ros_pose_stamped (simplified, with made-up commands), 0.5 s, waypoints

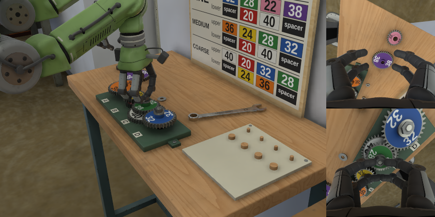R 405 -97 61, 0 0 -100, -79 -62 0, 13, tips 19 -15 130, 18 14 130, -18 5 126, -18 -7 126. L 479 240 106, 0 0 -100, 93 36 0, 55, tips 18 35 135, 18 -36 135, -18 -35 135, -18 35 135. Base. Camera 92 -864 466, 39 79 -47, 88 -47 -7
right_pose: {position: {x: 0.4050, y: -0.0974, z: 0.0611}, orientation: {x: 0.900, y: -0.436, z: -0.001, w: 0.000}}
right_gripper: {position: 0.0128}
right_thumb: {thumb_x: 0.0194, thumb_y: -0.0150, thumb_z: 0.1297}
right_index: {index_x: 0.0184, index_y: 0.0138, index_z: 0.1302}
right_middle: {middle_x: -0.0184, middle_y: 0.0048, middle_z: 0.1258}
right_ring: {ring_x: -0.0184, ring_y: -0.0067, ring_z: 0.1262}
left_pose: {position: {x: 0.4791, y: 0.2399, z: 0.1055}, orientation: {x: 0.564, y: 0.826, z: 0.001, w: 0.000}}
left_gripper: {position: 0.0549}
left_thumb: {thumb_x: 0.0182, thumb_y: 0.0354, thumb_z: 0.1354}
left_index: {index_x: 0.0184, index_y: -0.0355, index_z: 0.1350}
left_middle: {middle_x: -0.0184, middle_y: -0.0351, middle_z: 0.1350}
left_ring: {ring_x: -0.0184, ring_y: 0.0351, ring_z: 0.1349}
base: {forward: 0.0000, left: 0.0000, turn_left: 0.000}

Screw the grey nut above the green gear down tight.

right_pose: {position: {x: 0.4254, y: -0.0960, z: 0.0618}, orientation: {x: 0.501, y: -0.865, z: -0.002, w: 0.001}}
right_gripper: {position: 0.0000}
right_thumb: {thumb_x: 0.0186, thumb_y: -0.0022, thumb_z: 0.1233}
right_index: {index_x: 0.0184, index_y: -0.0063, index_z: 0.1185}
right_middle: {middle_x: -0.0184, middle_y: -0.0063, middle_z: 0.1203}
right_ring: {ring_x: -0.0184, ring_y: 0.0046, ring_z: 0.1207}
left_pose: {position: {x: 0.4789, y: 0.2399, z: 0.1055}, orientation: {x: 0.564, y: 0.826, z: 0.001, w: 0.000}}
left_gripper: {position: 0.0550}
left_thumb: {thumb_x: 0.0180, thumb_y: 0.0352, thumb_z: 0.1351}
left_index: {index_x: 0.0184, index_y: -0.0360, index_z: 0.1358}
left_middle: {middle_x: -0.0184, middle_y: -0.0354, middle_z: 0.1351}
left_ring: {ring_x: -0.0184, ring_y: 0.0349, ring_z: 0.1348}
